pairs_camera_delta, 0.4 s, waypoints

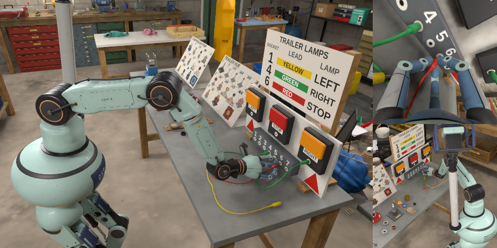R 348 168 1078, 92 3 40, 40 4 -92, 14, tips 0 -15 146, 12 7 147, -14 8 147. Base. Camera 1545, 1 -87 -50

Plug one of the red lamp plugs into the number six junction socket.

position x=-1 y=-4 z=-3 grip=-14 thumb thumb_x=+0 thumb_y=+17 thumb_z=-9 index index_x=-23 index_y=-13 index_z=-15 middle middle_x=+22 middle_y=-13 middle_z=-14 | base forward=+0 left=+0 turn_left=+0.0
